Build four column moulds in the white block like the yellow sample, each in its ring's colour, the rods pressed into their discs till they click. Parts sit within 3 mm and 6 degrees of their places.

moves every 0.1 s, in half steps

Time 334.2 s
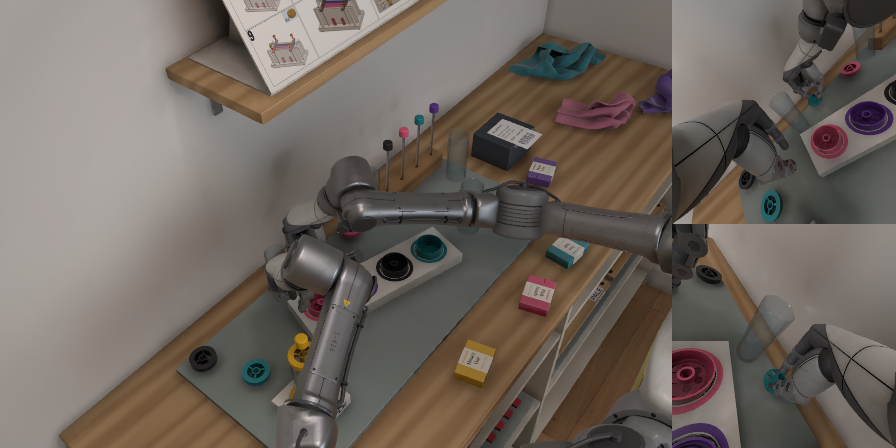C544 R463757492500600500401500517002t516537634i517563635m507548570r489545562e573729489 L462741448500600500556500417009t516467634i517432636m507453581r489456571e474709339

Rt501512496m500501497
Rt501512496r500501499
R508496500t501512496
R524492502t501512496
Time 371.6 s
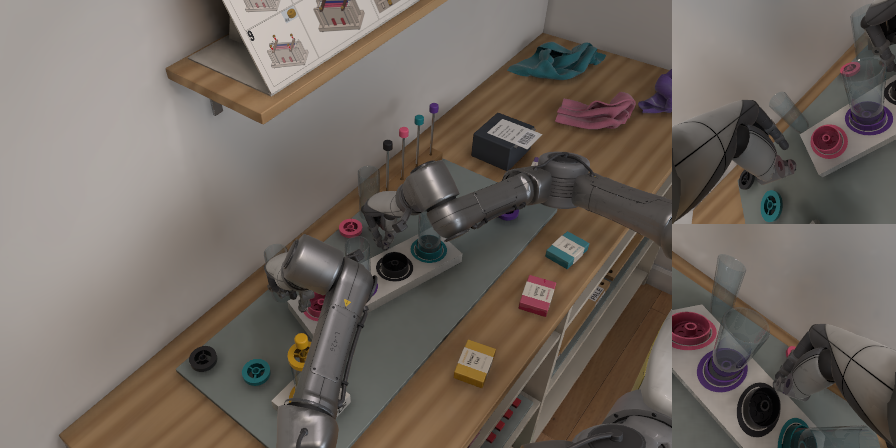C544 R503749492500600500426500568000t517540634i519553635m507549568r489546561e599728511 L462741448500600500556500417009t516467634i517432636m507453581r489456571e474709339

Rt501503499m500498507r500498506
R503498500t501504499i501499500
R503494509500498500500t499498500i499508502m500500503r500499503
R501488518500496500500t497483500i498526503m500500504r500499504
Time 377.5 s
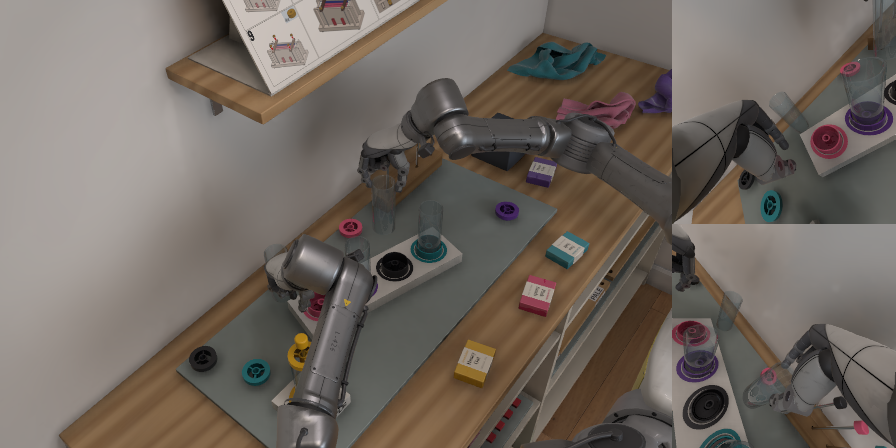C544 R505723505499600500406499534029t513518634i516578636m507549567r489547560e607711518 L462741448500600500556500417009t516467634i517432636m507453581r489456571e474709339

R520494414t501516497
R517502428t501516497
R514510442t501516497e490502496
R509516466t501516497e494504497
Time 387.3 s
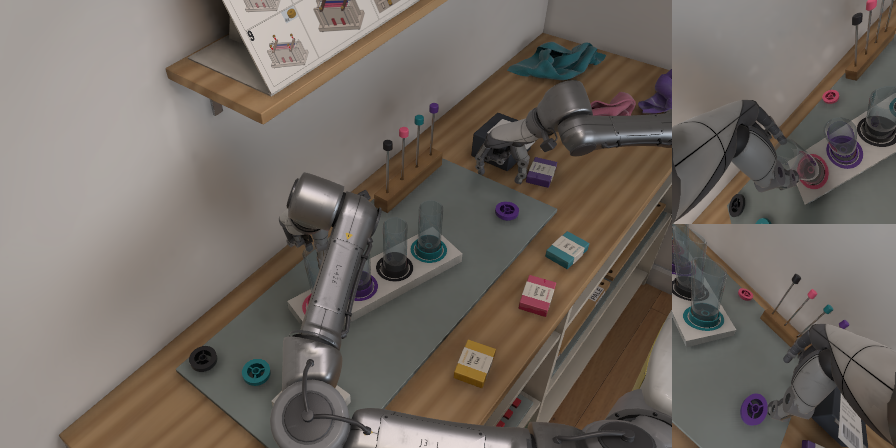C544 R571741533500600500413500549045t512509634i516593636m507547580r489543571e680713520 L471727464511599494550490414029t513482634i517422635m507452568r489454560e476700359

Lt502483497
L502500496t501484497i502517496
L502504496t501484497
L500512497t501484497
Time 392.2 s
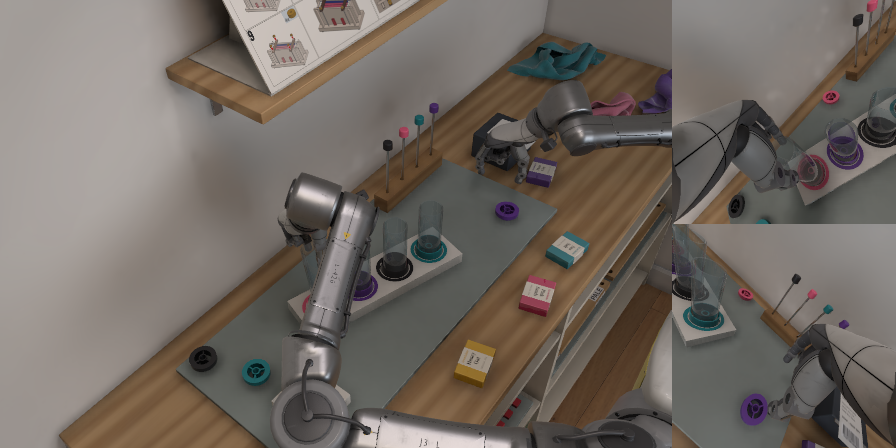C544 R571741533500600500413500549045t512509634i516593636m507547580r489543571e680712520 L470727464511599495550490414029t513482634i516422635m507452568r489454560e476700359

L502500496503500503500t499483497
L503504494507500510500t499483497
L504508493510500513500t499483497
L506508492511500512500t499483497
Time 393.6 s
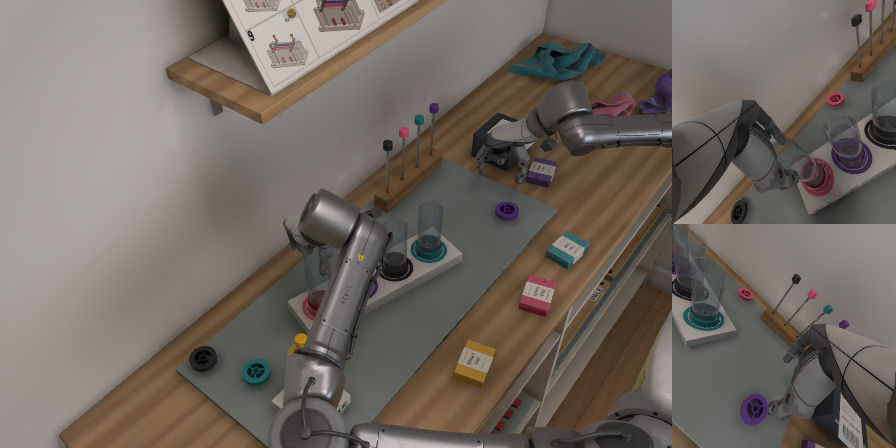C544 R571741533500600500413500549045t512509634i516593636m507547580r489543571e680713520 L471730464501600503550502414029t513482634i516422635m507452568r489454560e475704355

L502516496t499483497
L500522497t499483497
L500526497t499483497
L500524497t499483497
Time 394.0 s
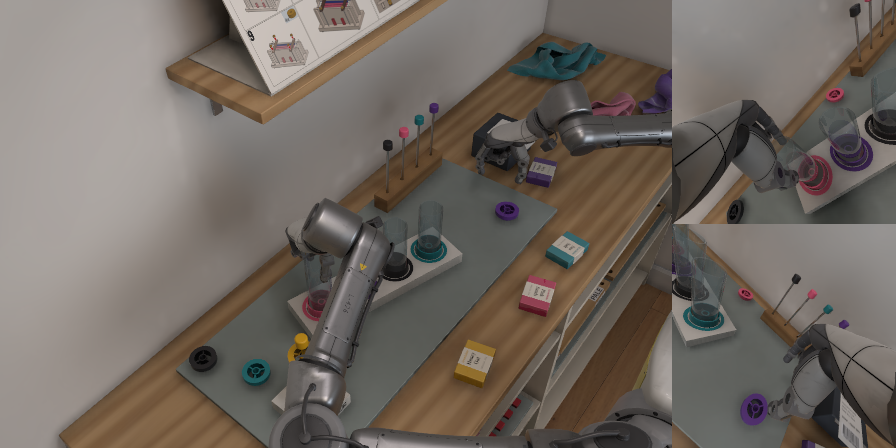C544 R571741533500600500413500549045t512509634i516593636m507547580r489543571e680713520 L471735464500600503550503414029t513482634i516422635m507452568r489454560e475707354

L500516497t499483497
L502508496t499483497
Lt499483497
L500498497t499483497
Lt499483497
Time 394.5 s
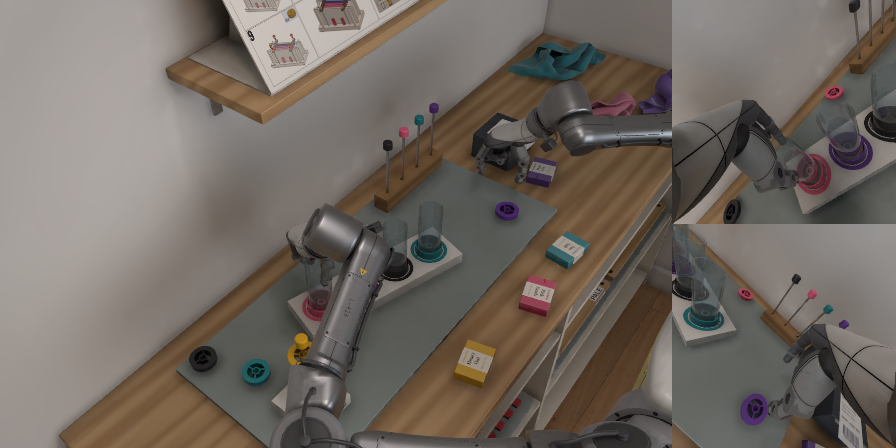C544 R571741533500600500413500549045t512509634i516593636m507547580r489543571e680713520 L471737464500600503550503414029t513482634i516422635m507452568r489454560e475709354

Lt499483497
Lt499491499i501508499
L500500497t500501500i500501500
Li500499500
hold
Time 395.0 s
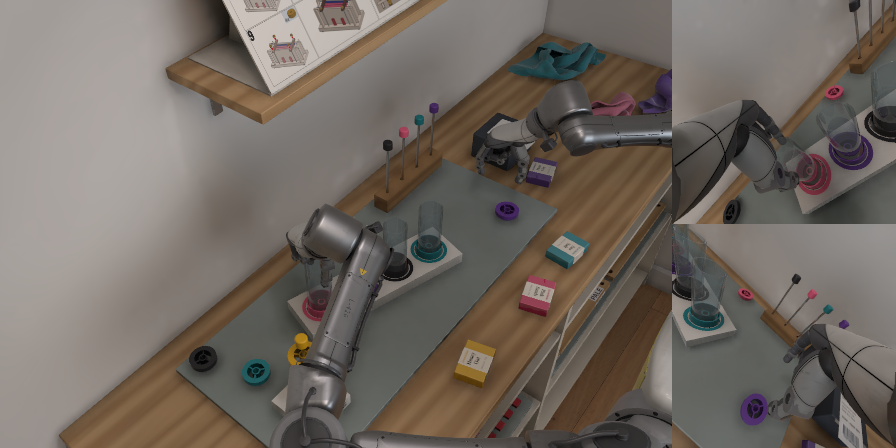C544 R571741533500600500413500549045t512509634i516593636m507547580r489543571e680713520 L471737464500600503550503414032t513484634i516421636m507452568r489454560e475709354

L502488496t500500499i500499500
L502468496t500501500i500499500
L495454489500504500500t499505500i500495500m500500501
L482450476500512500500t499507500i500490500m500501506r500502505
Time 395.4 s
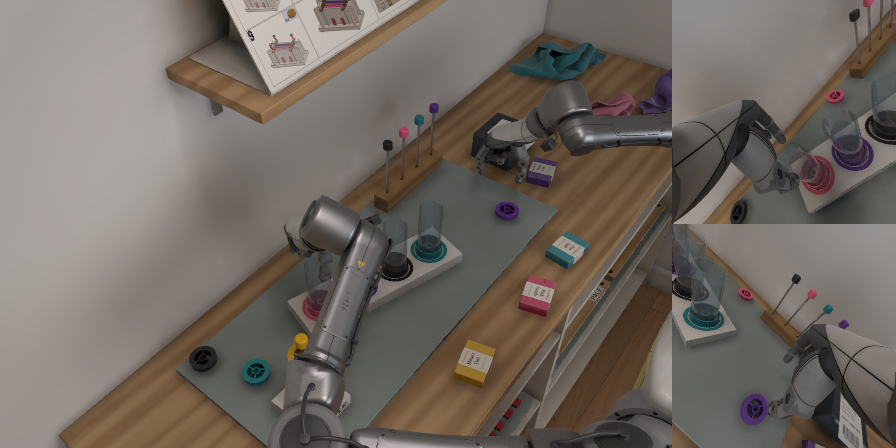C544 R571741533500600500413500549045t512509634i516593636m507547580r489543571e680712520 L470731463500600503548503412037t512487634i516417636m507452568r489454560e475706353

L466472455500522500500t499507500i501489500m500502508r500503507
L448508434500530500500t499504500m500501508r500503507
L438540424499534499500t500501500i500497500m500500506r500501506
L437552422499536499500t500499500r500500504
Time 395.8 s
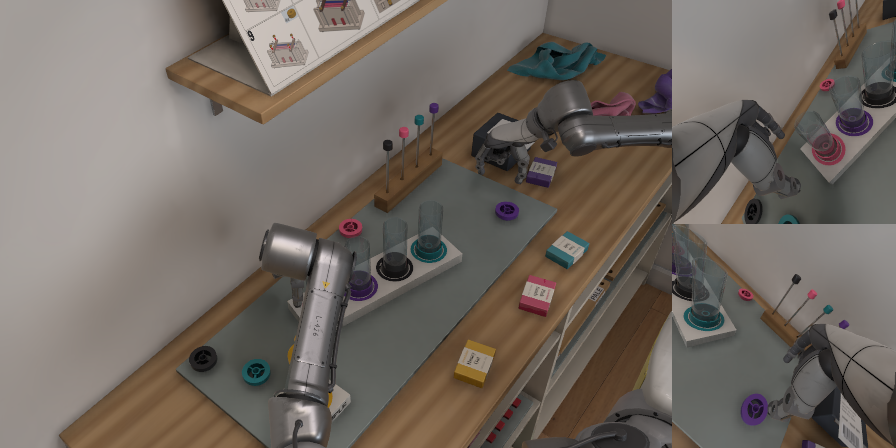C544 R571741533500600500413500549045t512509634i516593636m507547580r489543571e680713520 L459734449500600502527502404045t512492634i516408636m507453578r489457569e474705340

L439558425499536501500m500500503
L442560428499536501500r500500501e504514452
L446562432497536500500r500500501
L449562438499534501500
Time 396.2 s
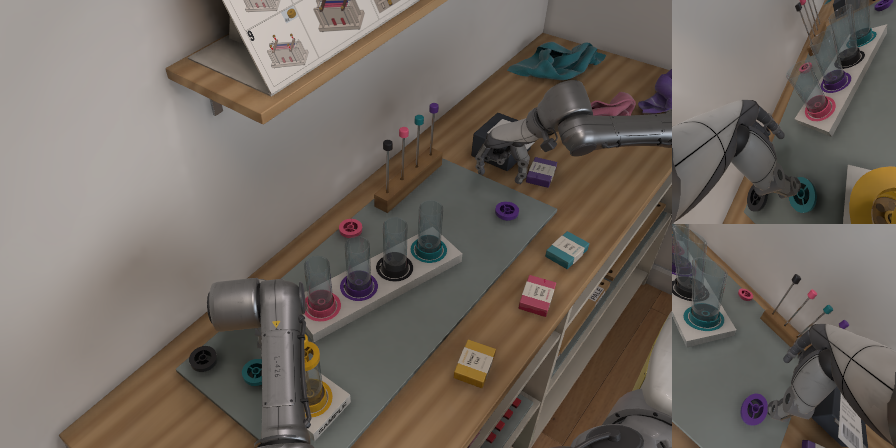C544 R571741533500600500413500549045t512509634i516593636m507547580r489543571e680713520 L447748434500600501500501400045t512491634i516408636m507453580r489457571e475709328

L460560450499530501500
L471556461499524501500
L482546476499518501500
L492534489499510501500
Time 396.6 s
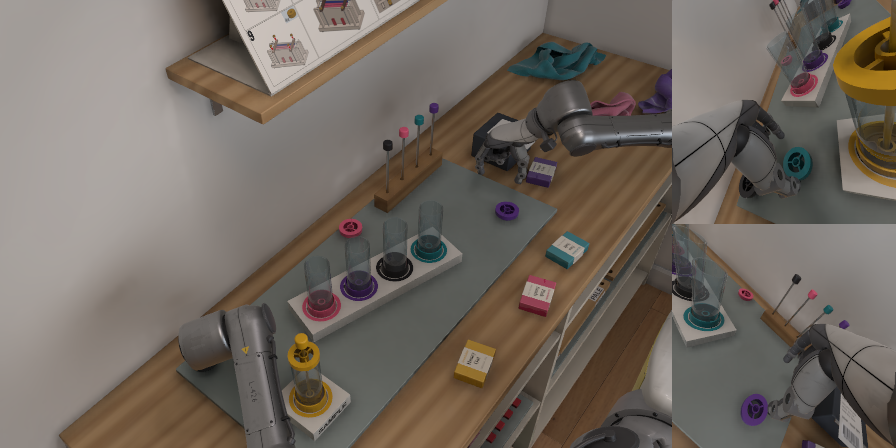C544 R571741533500600500413500549045t512509634i516593636m507547580r489543571e680713520 L440759427500600501484500401045t512491634i516408636m507453580r489457571e476714326

L499522496499504499500
L503510497
L501502499
hold
L501498499
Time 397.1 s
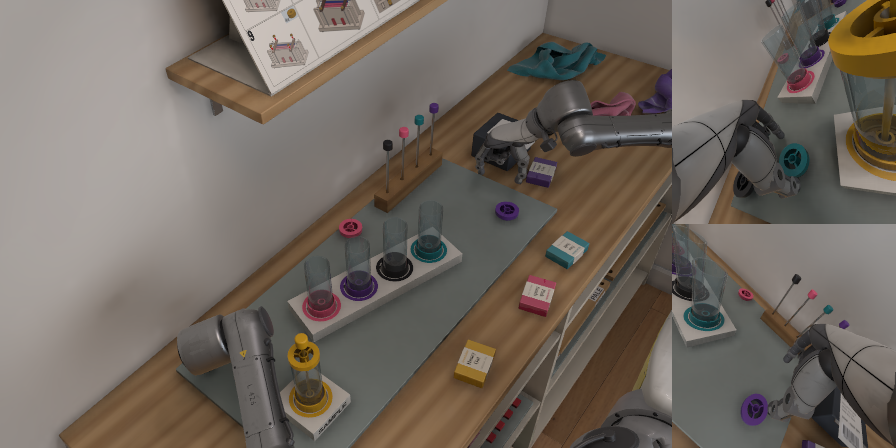C544 R571741533500600500413500549045t512509634i516593636m507547580r489543571e680713520 L440762427501600500483500401045t512491634i516408636m507453580r489457571e476716327

hold
hold
L500508497t500498500i500503500
L500518497t500496500i500504500
L501522499i500504500
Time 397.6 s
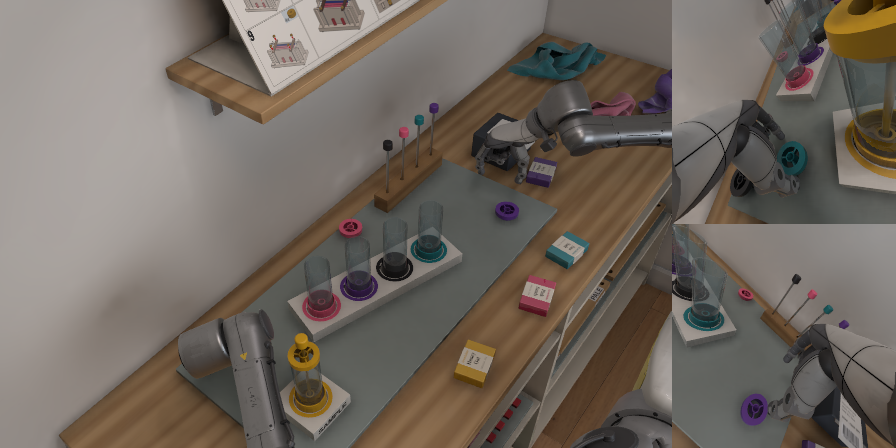C544 R571741533500600500413500549045t512509634i516593636m507547580r489543571e680713520 L440764427501600500483500401041t512489634i516411636m507453580r489457571e476717327

L501518499t500497500i500505500
L501510499t500497500i500505500
L501504499i500505500
Lt500497500i500505500
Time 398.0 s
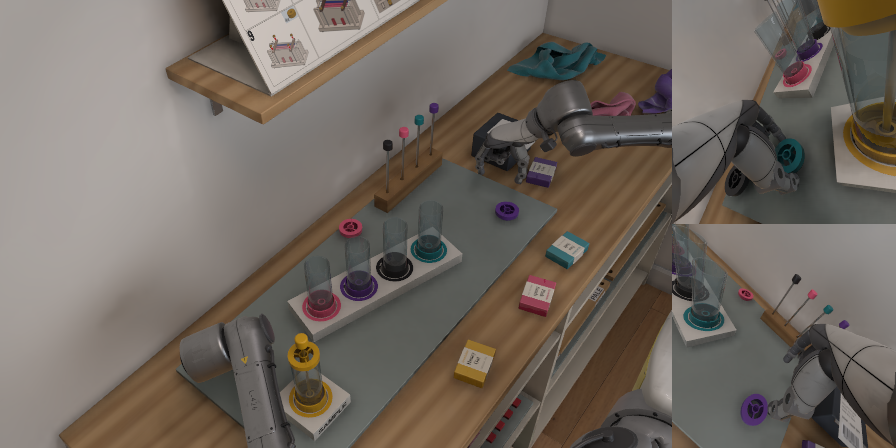C544 R571741533500600500413500549045t512509634i516593636m507547580r489543571e680713520 L440767427501600500483500401035t513486634i516416636m507453580r489457571e476719327

Li500506500
Lt500498500i500506500
L501496499i501504499
L501486499t500492499i501508498m500500498r500500498
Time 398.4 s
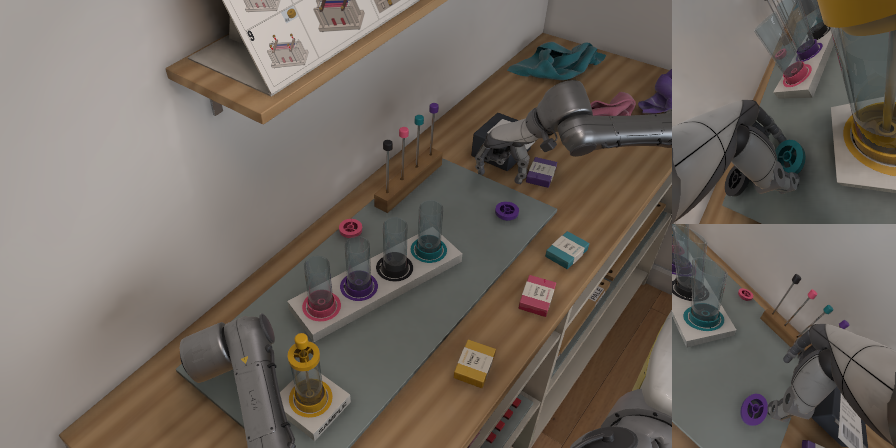C544 R571741533500600500413500549045t512509634i516593636m507547580r489543571e680713520 L440766427501600500483500401033t513486634i516420635m507453580r489457571e476719327

L501474499t501485498i502513497m500500496r500500497
L501464499t501484498i501514497r500500497
L501462499t501483498i501516497m500500497r500500497
L501470499t501484498m500500497r500500497
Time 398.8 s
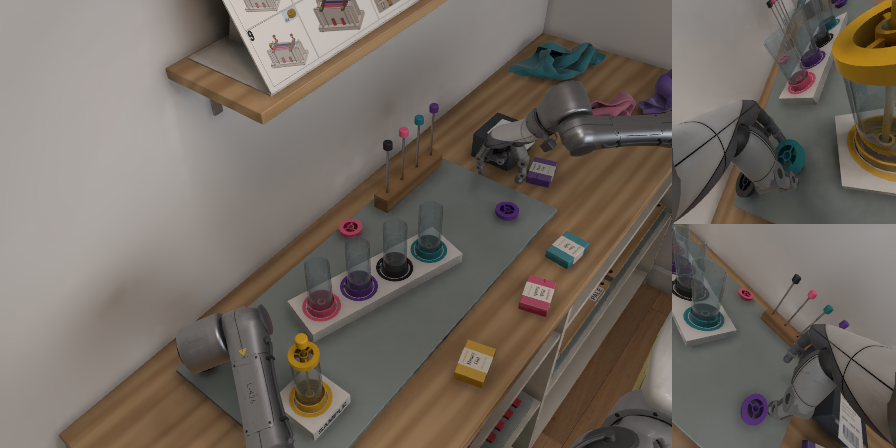C544 R571741533500600500413500549045t512509634i516593636m507547580r489543571e680713520 L440759427500600500483500401031t513484634i516421635m507453576r489457567e476716327

L501478499t501484498m500500497r500500497
Lt501483498m500500497r500499497
Lt501483498m500500497r500499497
Lt501483498m500500497r500499497
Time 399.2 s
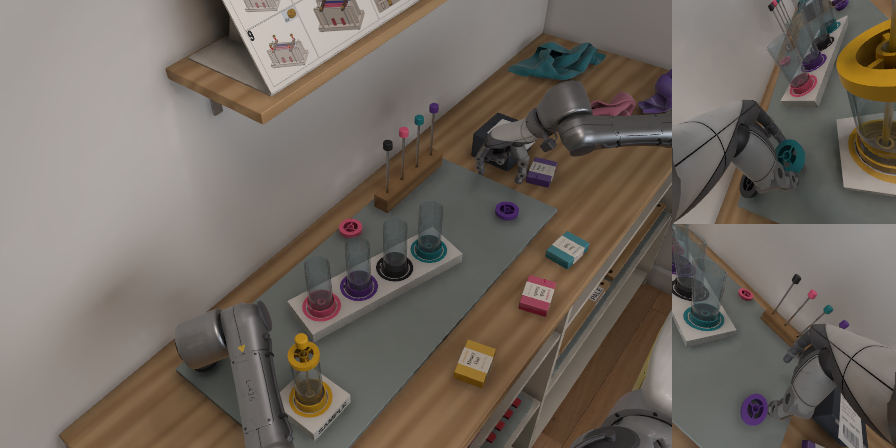C544 R571741533500600500413500549045t512509634i516593636m507547580r489543571e680713520 L440758427501600500483500401031t513484634i516421635m507453572r489456563e476715327

Lt501484498m500500497r500499497
Lt501484498m500499497
Lt501484498r500499499
Lt500484498m500499498r500498499
Lt500484498m500499499
Lt500484498
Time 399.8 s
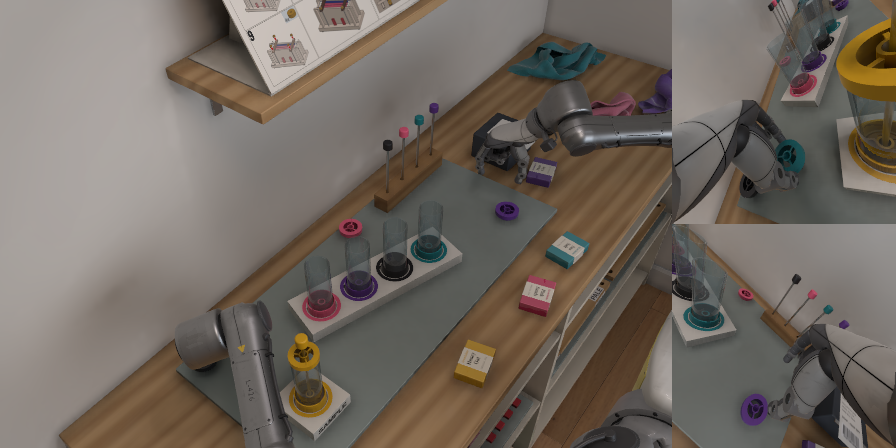C544 R571741533500600500413500549045t512509634i516593636m507547580r489543571e680713520 L440758427501600500483500401032t513484634i516421635m507451568r489453560e476715327

Lt500484498
Lt500484497
Lt500484497
L503488500t500484498
L503470500t500484498
L507448504t500484498e497474508
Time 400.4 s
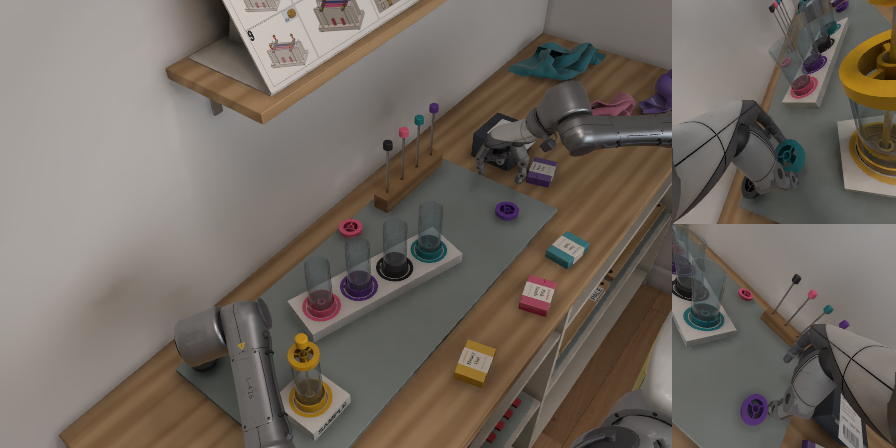C544 R571741533500600500413500549045t512509634i516593636m507547580r489543571e680713520 L440755427500600500483500401032t513484634i516421635m507451568r489453560e476713327

L514428509t500484498e495464513
L525416518t500484498e495462518
L539414529t500484498e495462524
L553418541t500484498
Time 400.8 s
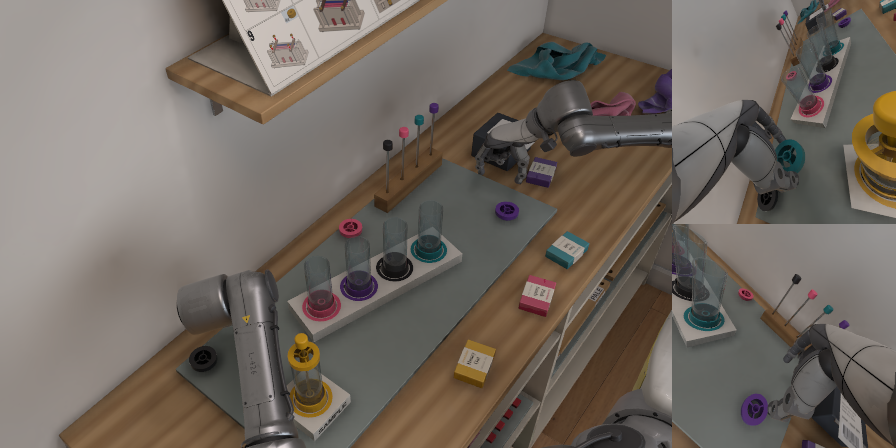C544 R571741533500600500413500549045t512509634i516593636m507547580r489543571e680713520 L445739432500600500483500401032t513484634i516421635m507451568r489453560e475705330

L563428548t500484498
L571440554t500484498
L577454560t500484498
L579464563t500484498
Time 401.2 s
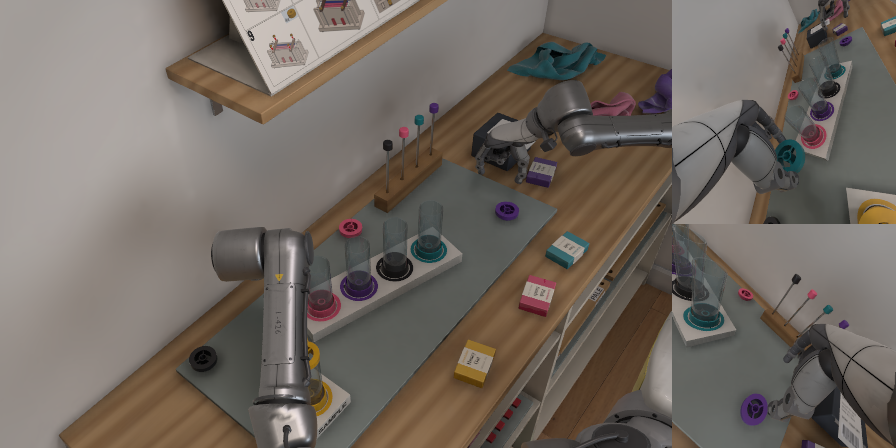C544 R571741533500600500413500549045t512509634i516593636m507547580r489543571e680713520 L460726444500600500483500401032t513484634i516421635m507451568r489453560e474700338

L584472564t500484498
L583478564t500484498
L583482564t500484498
L583486564t500484498e507490565
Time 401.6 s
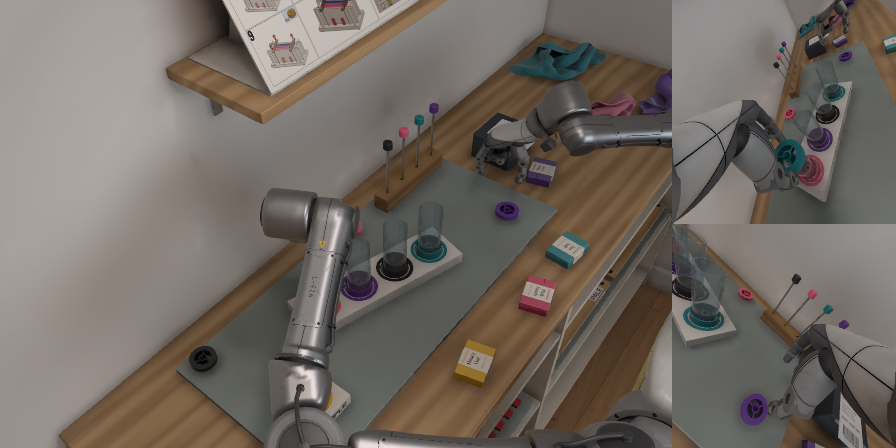C544 R571741533500600500413500549045t512509634i516593636m507547580r489543571e680713520 L478721458500600500483500401032t513484634i516421635m507451568r489453560e475698351

L585488565t500484498e510488565
L583488564t500484498
L583492564t499484498
L583492564501500501500t499484498
